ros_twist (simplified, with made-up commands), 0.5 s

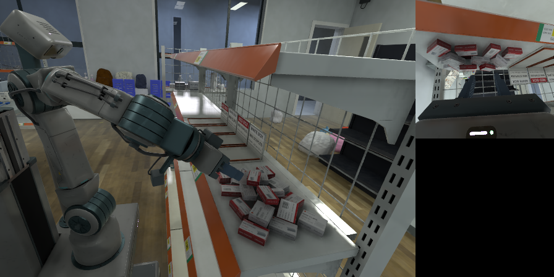R 439 -190 1047, 77 22 -60, -28 96 0, 43. Base. Camera 291 -560 1280, 22 90 -38, 98 -21 5

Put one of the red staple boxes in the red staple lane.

twist: {linear: {x: 0.111, y: 0.047, z: -0.021}, angular: {x: -0.36, y: 0.33, z: 0.96}}
gripper: {position: 0.042}
cmd_vel: {linear: {x: 0.000, y: 0.000}, angular: {z: 0.000}}
